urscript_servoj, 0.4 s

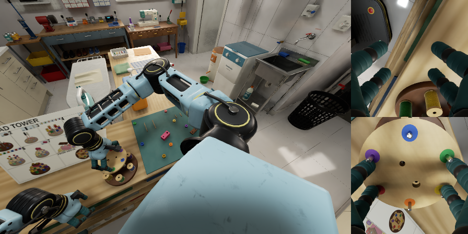R joints 88 31 -105 101 85 -75 -44, 443 -86 157, -1 0 -100, -42 91 0, 79, tips 18 -46 131, 19 49 132, -19 49 131, -19 -49 131. L joints 94 26 -128 100 -93 54 66, 424 108 77, -1 0 -100, 99 -14 0, 48, tips 19 32 131, 19 -32 131, -19 -32 131, -19 32 131. Torso joints 887. Base. Head -60 50. Camera 94 -66 682, 32 -55 -77, -86 -51 0
servoj([1.5362, 0.5424, -1.8260, 1.7680, 1.4880, -1.3114, -0.7631]) # right
rq_move(75) # right
set_thumb([0.018, -0.046, 0.131]) # right
set_index([0.019, 0.049, 0.132]) # right
set_middle([-0.019, 0.049, 0.131]) # right
set_ring([-0.019, -0.049, 0.131]) # right
servoj([1.6453, 0.4556, -2.2270, 1.7537, -1.6176, 0.9456, 1.1444]) # left
rq_move(145) # left
set_thumb([0.019, 0.032, 0.131]) # left
set_index([0.019, -0.032, 0.131]) # left
set_middle([-0.019, -0.032, 0.131]) # left
set_ring([-0.019, 0.032, 0.131]) # left
set_torso([0.887])
set_base([0.000, 0.000, 0.0000])
set_head([-1.0412, 0.8813])

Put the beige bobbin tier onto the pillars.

servoj([1.5271, 0.5242, -1.8251, 1.7381, 1.4857, -1.3067, -0.7726]) # right
rq_move(108) # right
set_thumb([0.019, -0.042, 0.131]) # right
set_index([0.019, 0.040, 0.132]) # right
set_middle([-0.019, 0.038, 0.132]) # right
set_ring([-0.019, -0.038, 0.132]) # right
servoj([1.6456, 0.4557, -2.2272, 1.7545, -1.6180, 0.9455, 1.1452]) # left
rq_move(146) # left
set_head([-1.0399, 0.8810])
